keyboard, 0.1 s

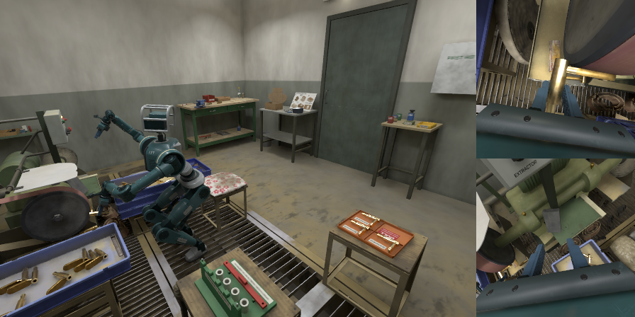R -1153 442 1743, -61 78 -12, -19 0 98, 44. L -992 870 1294, -42 88 -22, -55 -5 84, 27. Base. Camera 1437, -1 36 93, 100 4 0

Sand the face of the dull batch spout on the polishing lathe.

L> d1 r3 w1 x26
